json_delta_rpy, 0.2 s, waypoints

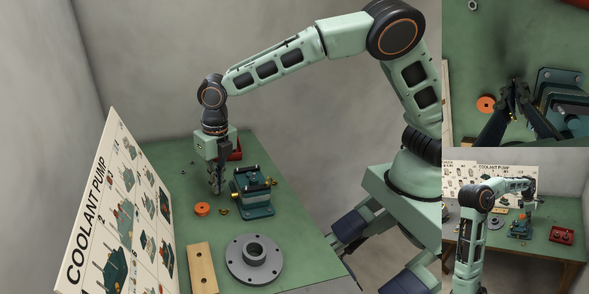R 576 -123 31, 0 0 -100, -92 -38 0, 2. Base. Camera 687 426 522, -19 -82 -54, -97 23 -2

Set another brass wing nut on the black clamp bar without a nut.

{"arm": {"position": {"x": -0.4, "y": -0.1, "z": 17.0}, "rotation": {"roll": 0.0, "pitch": 0.0, "yaw": 0.2}, "grip": 0.00}, "base": {"forward": -0.1, "left": 0.0, "turn_left": 0.0}}
